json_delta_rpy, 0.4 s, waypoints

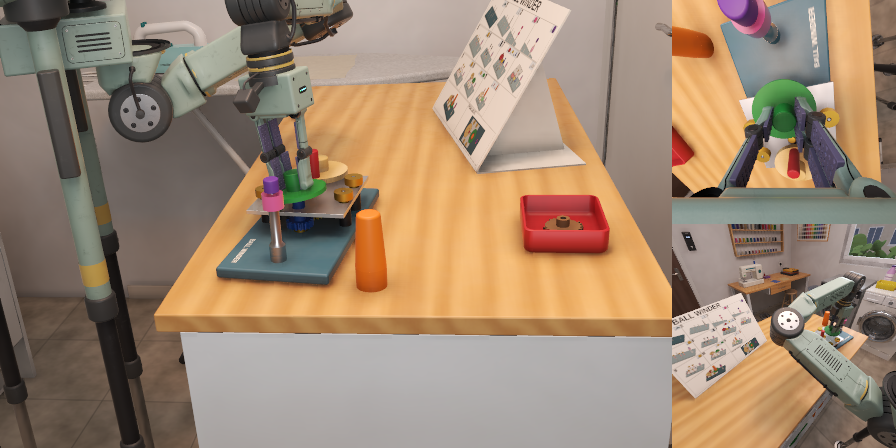R 423 -395 101, 9 -8 -99, -74 67 -12, 26. Base. Camera 253 -1428 473, 20 90 -40, 97 -24 -6

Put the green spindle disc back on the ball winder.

{"arm": {"position": {"x": 3.3, "y": -3.0, "z": -1.5}, "rotation": {"roll": 1.4, "pitch": 1.9, "yaw": 0.0}, "grip": 0.16}, "base": {"forward": 0.0, "left": -0.1, "turn_left": 0.0}}
